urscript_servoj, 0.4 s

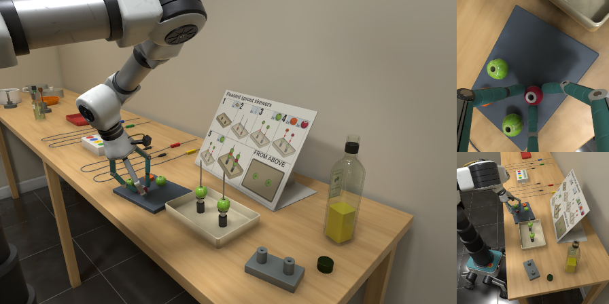R joints 102 -9 -118 107 -112 57 92, 347 199 31, 30 20 -93, -78 -51 -36, 29, tips 0 -20 200, 19 11 199, -18 10 199. Torso joints 422. Camera 288 -672 474, 33 87 -36, 93 -36 0
servoj([1.7757, -0.1510, -2.0557, 1.8715, -1.9548, 0.9969, 1.6130])
rq_move(213)
set_thumb([0.000, -0.020, 0.200])
set_index([0.019, 0.011, 0.199])
set_middle([-0.018, 0.010, 0.199])
set_torso([0.422])

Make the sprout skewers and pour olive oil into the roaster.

rq_move(243)
set_thumb([0.000, -0.010, 0.197])
set_index([0.009, 0.005, 0.196])
set_middle([-0.008, 0.005, 0.196])
